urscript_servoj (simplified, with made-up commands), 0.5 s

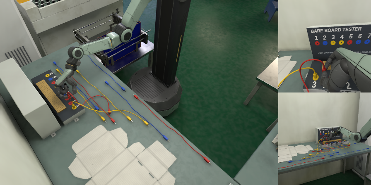R joints 0 35 65 25 -54 20, 844 121 850, 15 60 -79, 97 -23 1, 0, tips 21 43 128, 24 69 131, 8 54 75, -14 52 67. Torso joints 595. Base. Camera 999 916 1761, -41 -48 -78, -76 66 0
servoj([0.0053, 0.6109, 1.1261, 0.4373, -0.9402, 0.3446])
rq_move(255)
set_thumb([0.021, 0.043, 0.128])
set_index([0.024, 0.069, 0.131])
set_middle([0.008, 0.054, 0.075])
set_ring([-0.014, 0.052, 0.067])
set_torso([0.595])
set_base([0.000, 0.000, 0.0000])

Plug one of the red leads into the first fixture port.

servoj([0.0088, 0.6242, 1.0434, 0.4723, -0.8658, 0.3067])
set_thumb([0.026, 0.062, 0.118])
set_index([0.029, 0.050, 0.118])
set_middle([0.008, 0.055, 0.073])
set_ring([-0.014, 0.053, 0.065])
